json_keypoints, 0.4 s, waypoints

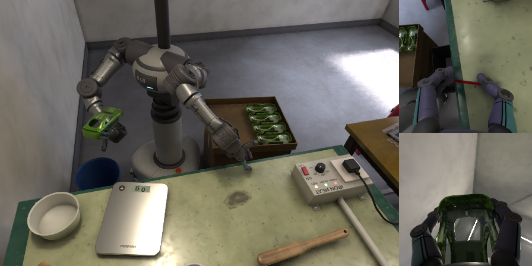R 423 15 813, 70 18 69, -25 97 0, 64, tips 0 -38 96, 8 37 97, -8 38 97. L 219 517 773, -38 43 -82, 84 53 -12, 31, tips 0 21 96, 8 -21 97, -8 -21 96. Camera 819 663 1491, -62 -35 -70, -52 85 3
{"right": {"points": [339.4, -6.7, 730.1, 434.1, -25.5, 812.9, 412.9, 55.8, 813.0], "thumb": [0.0, -37.7, 96.2], "index": [7.6, 36.8, 96.9], "middle": [-7.6, 38.5, 96.8]}, "left": {"points": [264.7, 465.3, 871.5, 240.1, 530.4, 770.5, 197.3, 503.8, 776.5], "thumb": [0.0, 21.4, 95.9], "index": [7.6, -20.7, 96.7], "middle": [-7.6, -20.6, 96.4]}}

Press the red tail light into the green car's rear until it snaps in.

{"right": {"points": [339.3, -6.6, 730.8, 432.4, -18.1, 813.2, 415.0, 48.8, 813.3], "thumb": [0.0, 0.2, 88.1], "index": [7.6, 9.6, 93.1], "middle": [-7.6, 5.4, 93.7]}, "left": {"points": [274.0, 470.1, 871.4, 238.3, 529.8, 770.4, 200.9, 495.9, 776.4], "thumb": [0.0, 21.1, 95.9], "index": [7.6, -20.9, 96.7], "middle": [-7.6, -20.9, 96.5]}}
